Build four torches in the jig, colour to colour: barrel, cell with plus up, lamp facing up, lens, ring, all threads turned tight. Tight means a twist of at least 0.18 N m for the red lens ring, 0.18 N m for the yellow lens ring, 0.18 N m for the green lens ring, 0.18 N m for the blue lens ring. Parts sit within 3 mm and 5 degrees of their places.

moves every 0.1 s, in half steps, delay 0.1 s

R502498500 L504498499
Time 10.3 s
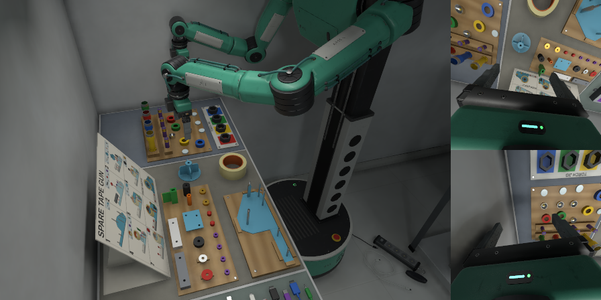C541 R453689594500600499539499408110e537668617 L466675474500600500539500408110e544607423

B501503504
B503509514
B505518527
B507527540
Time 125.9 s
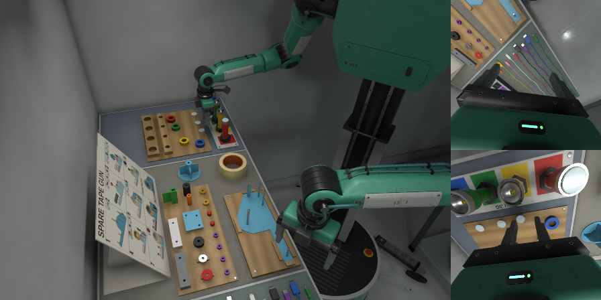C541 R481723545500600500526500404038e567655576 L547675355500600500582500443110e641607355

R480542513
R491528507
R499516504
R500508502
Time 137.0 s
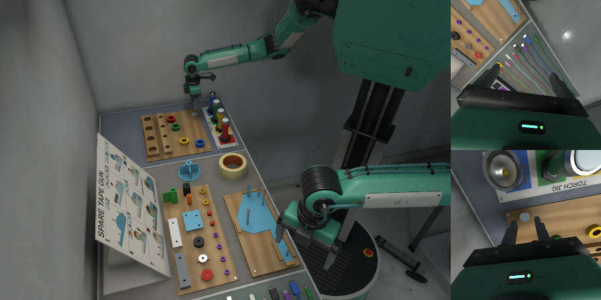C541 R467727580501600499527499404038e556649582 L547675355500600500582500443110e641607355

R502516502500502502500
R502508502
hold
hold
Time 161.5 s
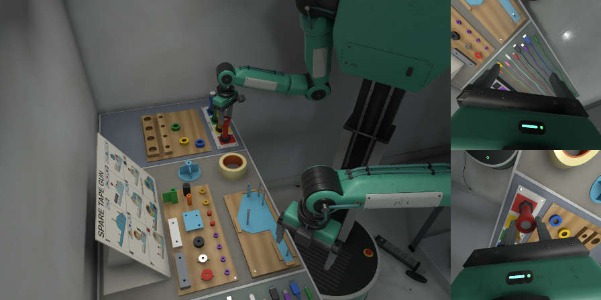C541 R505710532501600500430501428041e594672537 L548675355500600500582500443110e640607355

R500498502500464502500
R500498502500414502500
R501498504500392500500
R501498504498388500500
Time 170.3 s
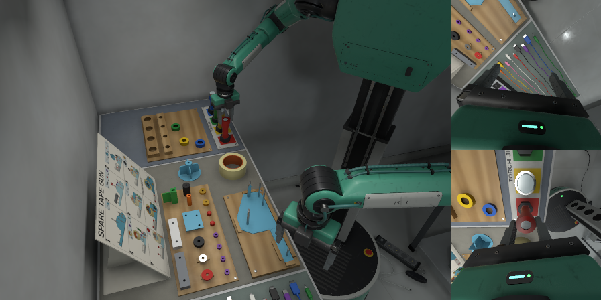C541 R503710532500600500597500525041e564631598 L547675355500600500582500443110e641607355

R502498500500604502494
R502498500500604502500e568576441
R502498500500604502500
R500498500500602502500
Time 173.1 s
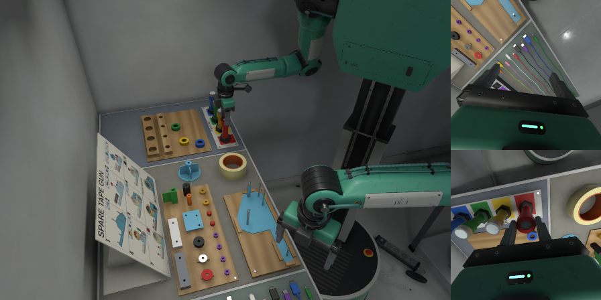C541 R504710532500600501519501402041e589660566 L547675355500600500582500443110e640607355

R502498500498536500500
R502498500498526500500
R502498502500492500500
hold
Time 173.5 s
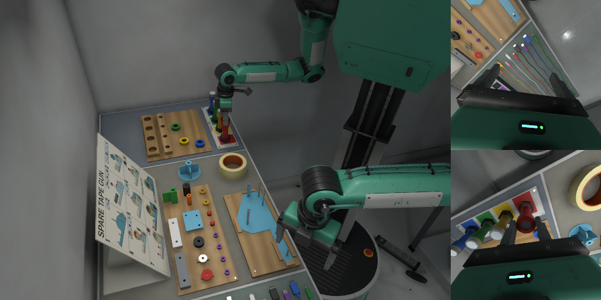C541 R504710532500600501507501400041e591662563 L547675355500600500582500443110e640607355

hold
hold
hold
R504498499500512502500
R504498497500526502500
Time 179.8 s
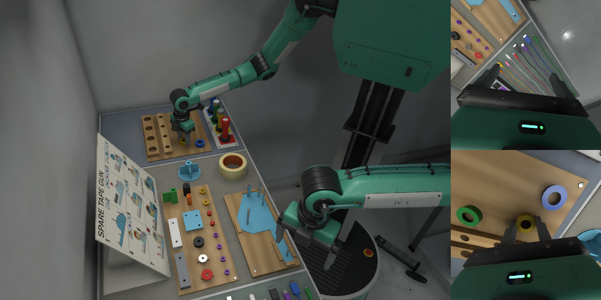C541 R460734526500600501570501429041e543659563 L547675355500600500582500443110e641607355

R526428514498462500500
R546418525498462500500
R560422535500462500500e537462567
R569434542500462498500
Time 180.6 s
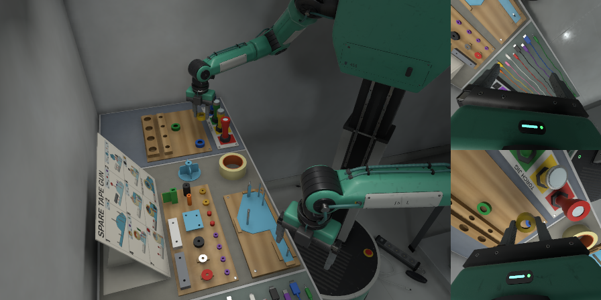C541 R482706540499600500598501479041e562639592 L547675355500600500582500443110e641607355

R572478546500464500500e566458536
R560490537498466500500e569484514
R540504524498478500500e549500501
R522514513e524504496
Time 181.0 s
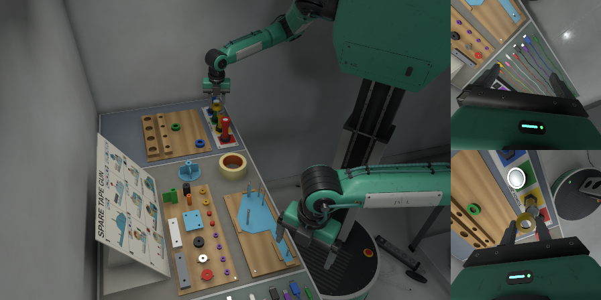C541 R497703550499600499600501506041e576634597 L548675355500600500582500443110e640607355

R509512507
R505508503
hold
hold
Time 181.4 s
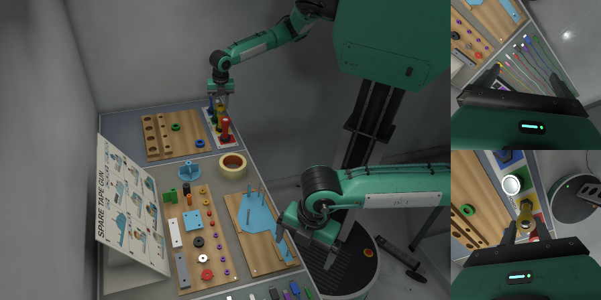C541 R498705550499600499600501506041e578634596 L547675355500600500582500443110e640607355

hold
R504498499
R504500499
R504502499
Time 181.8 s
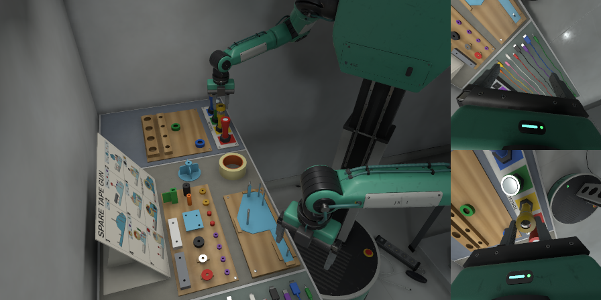C541 R499705550499600499600501506041e578634596 L547675355500600500582500443110e640607355

R502506500
R502508500
R502508502
R502508502
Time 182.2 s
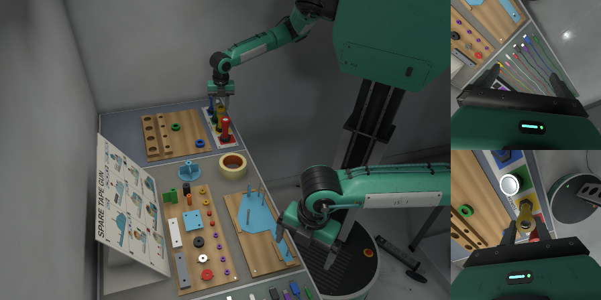C541 R499707550499600499600501506041e578635596 L547675355500600500582500443110e640607355

hold
hold
hold
R504500501500506500500
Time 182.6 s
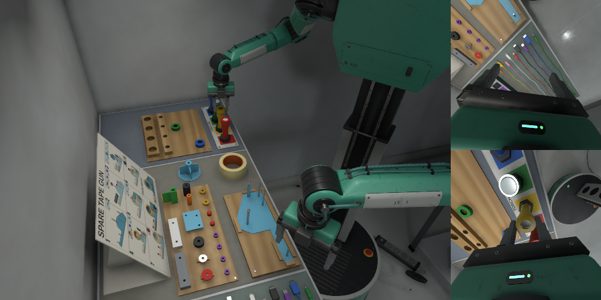C541 R499708550499600499600501506041e578635596 L547675355500600500582500443110e640607355

R504502501500516500500
R502502502502548500500
R502500502502580500500e531558451
R504500501500598500500
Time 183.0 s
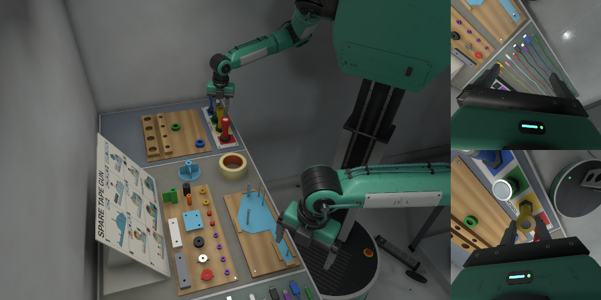C541 R499709550499600500596501471041e582642590 L547675355500600500582500443110e640607355

R504500501500608502500
R502500500500608500500e530570419
R502500500500610500500
R502500500500610500500
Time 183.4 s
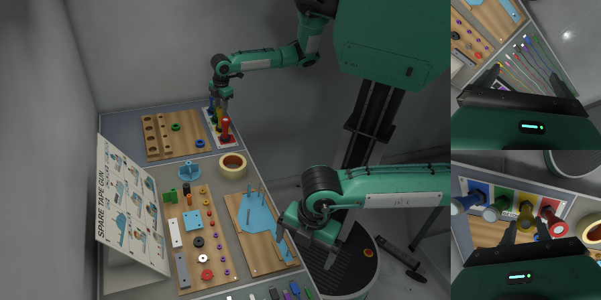C541 R499709550499600501534501406041e589657572 L547675355500600500582500443110e640607355

R502500500500608500500
R502500500500608500500
R502500502500610500500e502550392
R502500502500608500500
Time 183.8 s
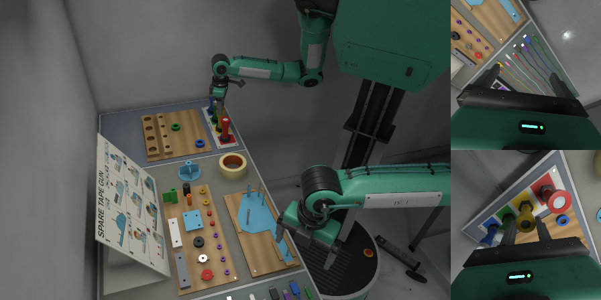C541 R499709550500600501463501407041e590668551 L547675355500600500582500443110e640607355

R502500500500608500500
R502500500500610502500
R502500500500602502500
R502500500500570500500
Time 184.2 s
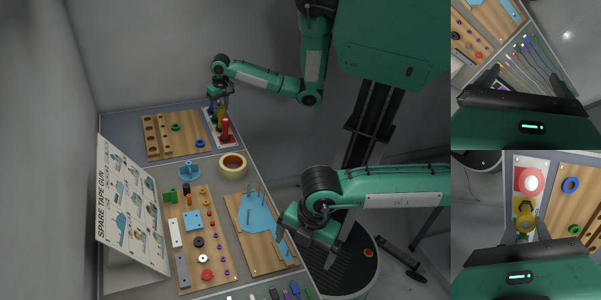C541 R500710550501600501407501463041e586675529 L547675355500600500582500443110e640607355

R502500500498524500511
R502498502498464500500
R503496504500414500500
R503496504500394502500
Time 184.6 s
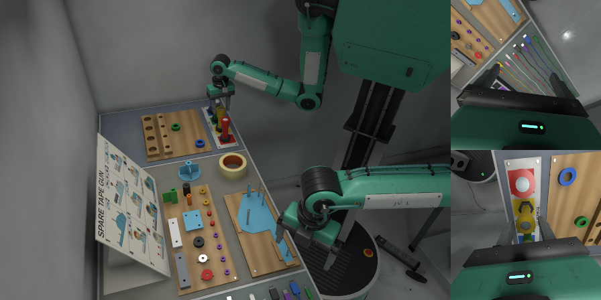C541 R500709550501600501416502446052e588674534 L547675355500600500582500443110e641607355

R502498502500390500500
R500498500500390500500
R502498500500392500500
R502498500498392500500
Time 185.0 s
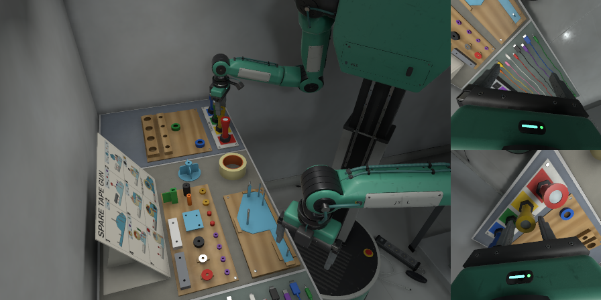C541 R499709550500600502484502401052e590666557 L547675355500600500582500443110e640607355

R502498502498390500500
R502496502500392500500
R502496502500392500500
R502498502498392500500
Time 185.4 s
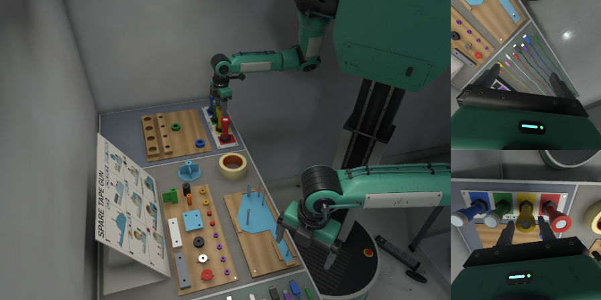C541 R499709550499600501563502422052e587653578 L547675355500600500582500443110e640607355

R502498502498392500500
R502496500500392500500e460434567
R502496500500400500500
R504498499498432498500
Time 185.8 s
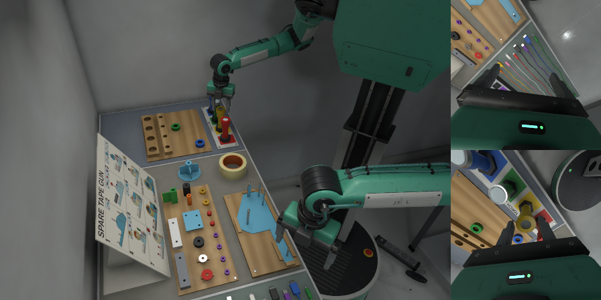C541 R499709550499600501600501492052e579637594 L547675355500600500582500443110e640607355

R504498501498476500485
R502498502500536502500
R502498500500586500500e535562448
R502498500500606500493
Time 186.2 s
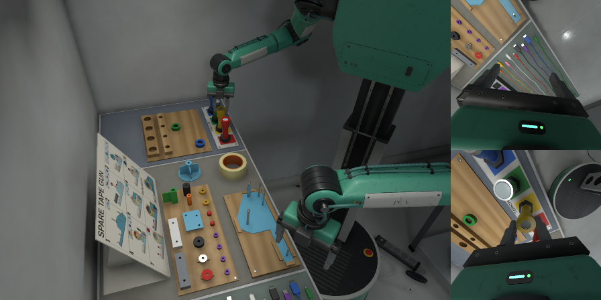C541 R499709551499600500596501472041e582641590 L547675355500600500582500443110e640607355

R502498500500610500500
R502498500500610502504e532572416
R502498500500608502500
R502498500500608500500
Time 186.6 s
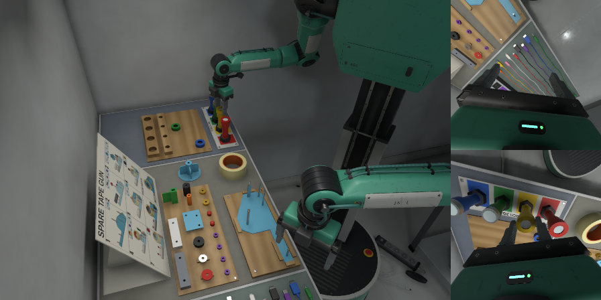C541 R499709550499600501543501410041e589657573 L547675355500600500582500443110e640607355

R502498500500608500500
R502500502500610500500
R502498502500610500500e500550393
R502498500500608500500
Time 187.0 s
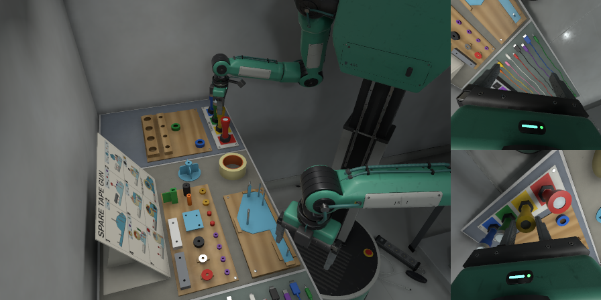C541 R499709550500600500462500407041e590668551 L547675355500600500582500443110e640607355

R502498500502608500500
R502498502500608500500
R502498502500602500500
R502498500500568500500
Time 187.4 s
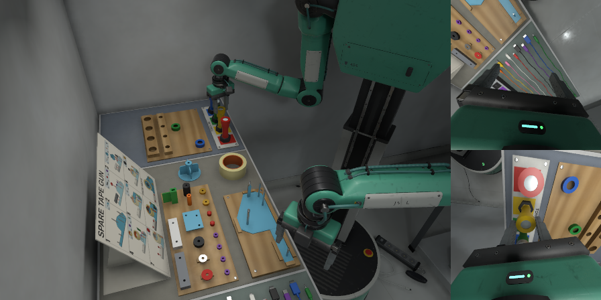C541 R500710550501600500407501464041e586675529 L547675355500600500582500443110e640607355

R502498500500522500511
R502498502500464500500
R502498502500414500500
R503498504500394502500
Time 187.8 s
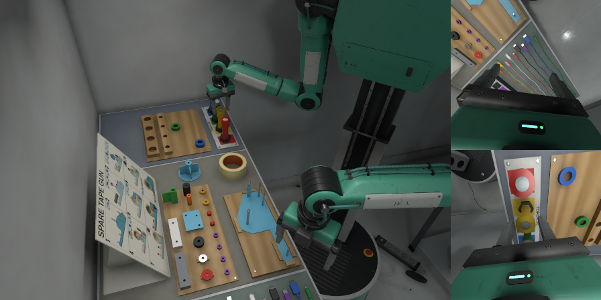C541 R500709550501600501416502446052e587674534 L547675355500600500582500443110e641607355

R502498502500390500500
R502498500500390500500
R502498500498392500500
R502498500498390500500
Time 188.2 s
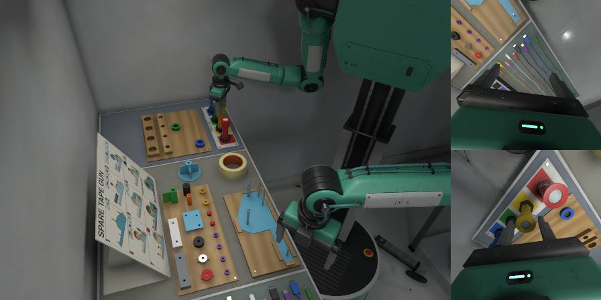C541 R499709550500600502485501401052e590665557 L547675355500600500582500443110e640607355

R502498502500392500500
R502498502500392500500
R502496502498392500500
R502496502498390498500
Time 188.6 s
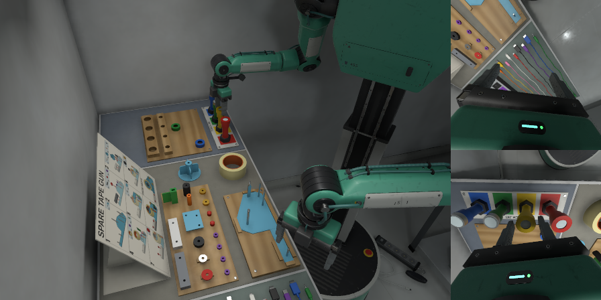C541 R499709550499600501562501422052e587652578 L547675355500600500582500443110e640607355

R504498499500390500500
R504498499498392500500e462434567
R502498502498398500500
R502498502500432500500
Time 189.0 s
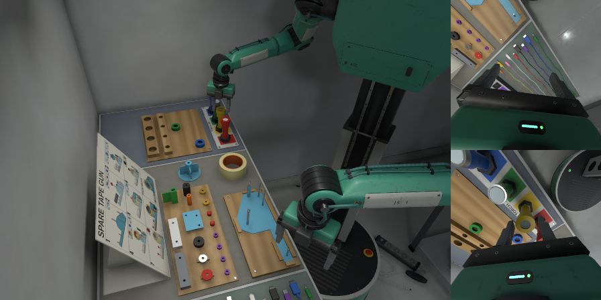C541 R499709550499600500600501493052e579637594 L547675355500600500582500443110e640607355

R502498500500470500500
R502496500
hold
hold
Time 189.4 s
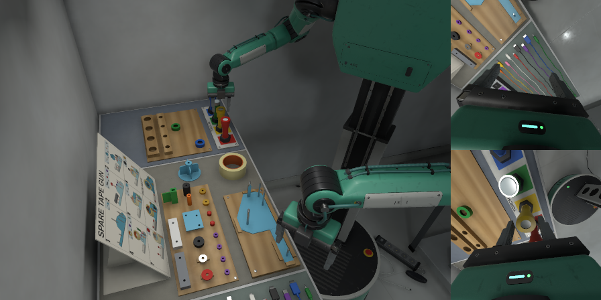C541 R499709550499600500600501506052e577634596 L547675355500600500582500443110e640607355

R504498501500500500500
R502498502500508500485
R502500500500546500500
R502500500500586502500e539564448
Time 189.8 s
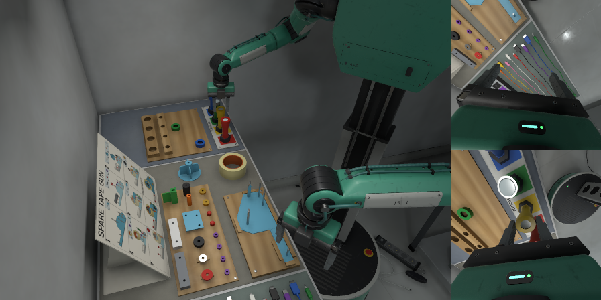C541 R499709550499600500600501491042e579637594 L547675355500600500582500443110e640607355

R502500500500606502493
R502500500500610500500
R502500500500610500500e532570416
R502500502500610502504
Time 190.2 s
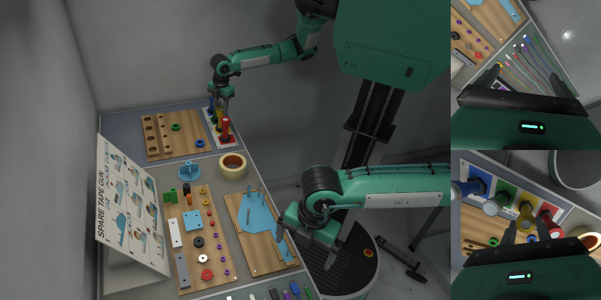C541 R499709550500600500562501422041e587653578 L547675355500600500582500443110e640607355

R502500500500610502500
R502500500500610500500
R502500500500610500500
R502500500500610500500
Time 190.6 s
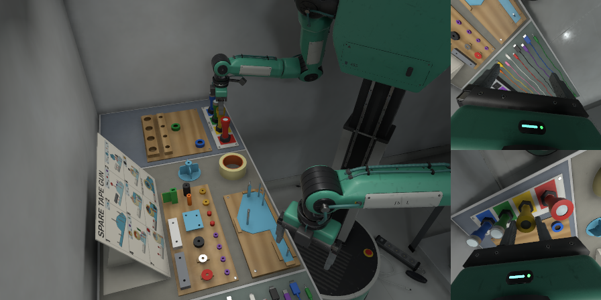C541 R499709550500600501483501401041e590665558 L547675355500600500582500443110e640607355

R502500502500610500500e494546392
R502500502500608500500
R502500502500610500500
R502500502500602500500
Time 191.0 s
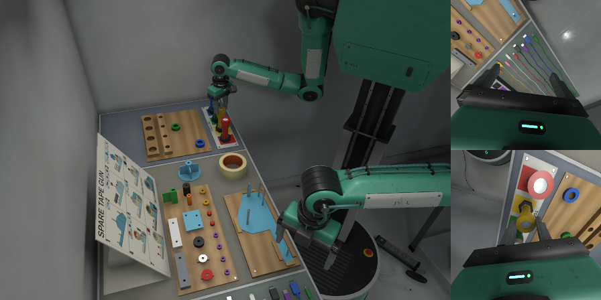C541 R500710550501600501416501446041e588674535 L547675355500600500582500443110e640607355

R502500502500568500500
R502500502500524500511
R502500502500464500500
R502498502500414500500
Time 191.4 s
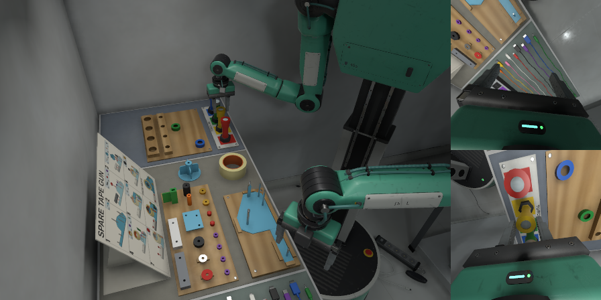C541 R500710550501600501407501463052e586675529 L547675355500600500582500443110e641607355

R501498504500394500500
R502498502500390500500
R502498500500390500500
R502498500498392500500
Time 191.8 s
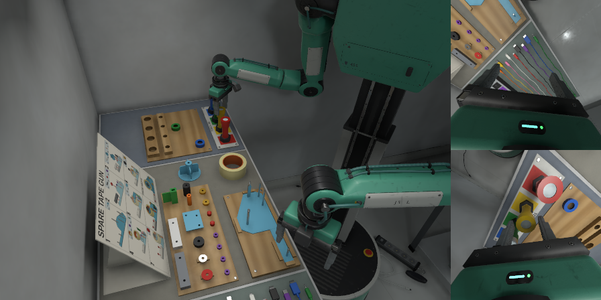C541 R499710550500600502464502407052e590668552 L548675355500600500582500443110e640607355

R502498500498392500500
R502498502498390500500
R502496502500392500500
R502496502500392500500
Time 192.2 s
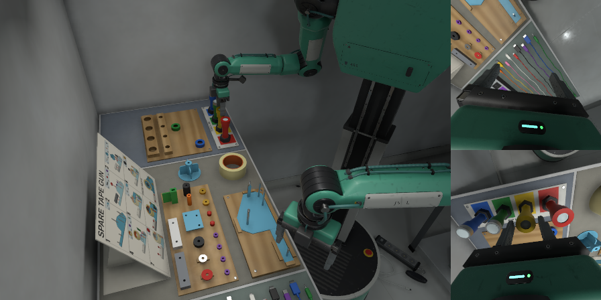C541 R499709550500600501545502411052e588656574 L547675355500600500582500443110e640607355

R502498502498392500500
R502498500498392500500
R504498499498390500500e460432567
R504498501498398500500
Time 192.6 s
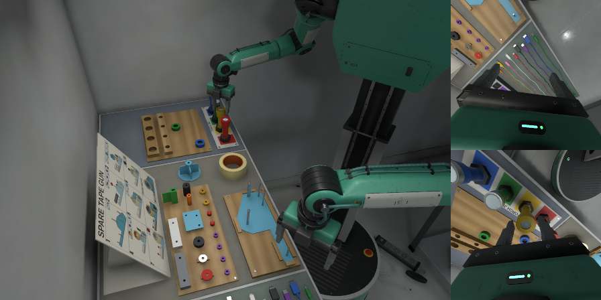C541 R499709550499600500597501474052e581641591 L547675355500600500582500443110e640607355

R502496502500434500500
R502496500500476500484
R502498500500536500500
R502498500500586500500e539562448
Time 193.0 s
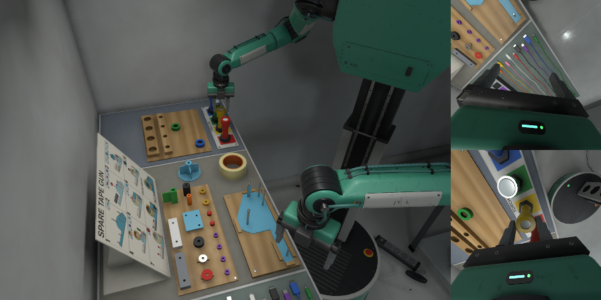C541 R499709550500600500598500482041e579637594 L547675355500600500582500443110e640607355

R502498500500606502500
R502498500500610502500
R502498502500610500494
R502500502500608500500e525570413
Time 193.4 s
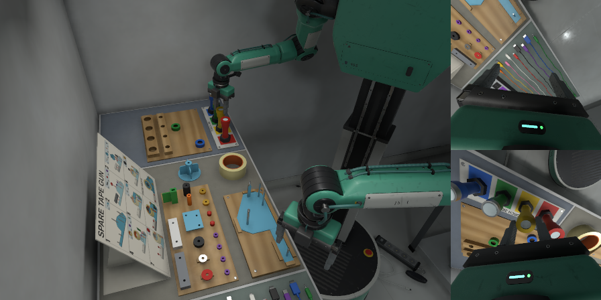C541 R499709550499600500562501421041e587652578 L548675355500600500582500443110e640607355

R502500500500608500500
R502498500500608502500
R502498500500608502500
R502498500500610500500
